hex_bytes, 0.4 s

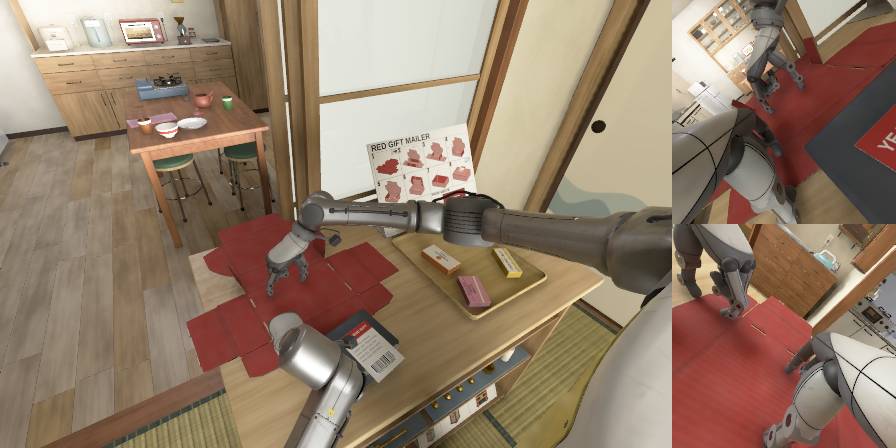R -121 649 585, -1 100 0, -85 -1 -53, 54, tips 11 3 134, 15 99 136, 7 47 74, -11 43 66. L -87 659 410, -6 99 13, 46 14 -88, 28, tips 14 -19 122, 17 -79 124, 6 -47 81, -11 -43 72. Base. Camera 667, 1 60 80, 100 -1 0

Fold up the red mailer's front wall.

7FF7FD8018008008009FA8057878047FA85C7F680680E7D98008107DB7E67DC7A69367FA7FFDC87FB7DB7FD800800800800800800800800800800800800
